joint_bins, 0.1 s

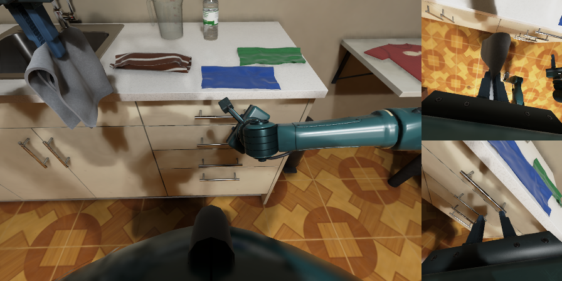R joints 80 33 -104 114 -163 75 41, 535 -84 868, 82 5 -57, 50 -54 67, 33. L joints 141 48 -120 96 -60 94 40, 446 267 1122, 7 1 -100, -1 -100 -1, 9. Torso joints 342. Base. Head 0 48. Camera 108 0 1268, 67 0 -74, 0 -100 0

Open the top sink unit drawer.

133 123 120 124 128 128 121 81 129 128 128 128 129 129 128 14 128 128 128 128 128 128
